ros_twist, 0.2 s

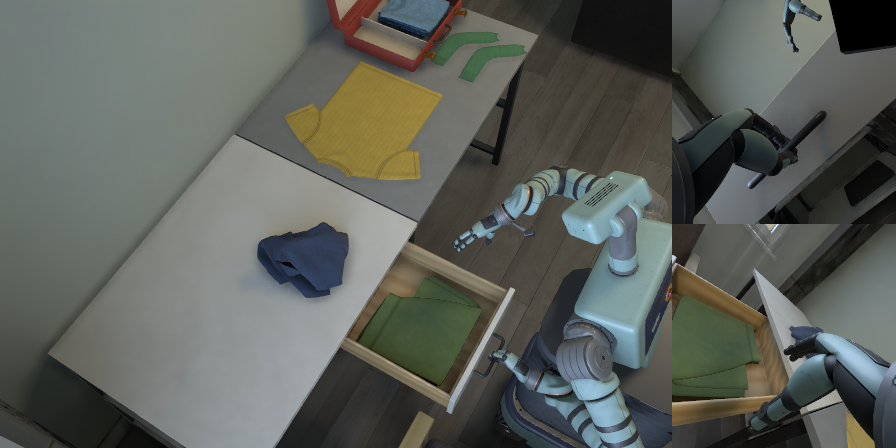R 477 10 218, 17 20 -97, 62 74 26, 81, tips 13 -10 103, 18 89 104, 3 90 105. L 297 208 29, 77 0 -64, -64 0 -77, 0, tips 13 -35 103, 18 -41 104, 6 -38 104. Base. Camera 214 977 1955, 31 -41 -86, -85 -53 -6

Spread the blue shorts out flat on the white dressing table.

right_twist: {linear: {x: 0.000, y: 0.000, z: 0.000}, angular: {x: 0.00, y: 0.00, z: 0.00}}
right_gripper: {position: 0.081}
right_thumb: {thumb_x: 0.000, thumb_y: 0.000, thumb_z: 0.000}
right_index: {index_x: 0.000, index_y: 0.000, index_z: 0.000}
right_middle: {middle_x: 0.000, middle_y: 0.000, middle_z: 0.000}
left_twist: {linear: {x: 0.090, y: 0.000, z: 0.001}, angular: {x: 0.00, y: 0.00, z: 0.00}}
left_gripper: {position: 0.000}
left_thumb: {thumb_x: 0.000, thumb_y: 0.000, thumb_z: 0.000}
left_index: {index_x: 0.000, index_y: 0.000, index_z: 0.000}
left_middle: {middle_x: 0.000, middle_y: 0.000, middle_z: 0.000}
cmd_vel: {linear: {x: 0.000, y: 0.000}, angular: {z: 0.00}}
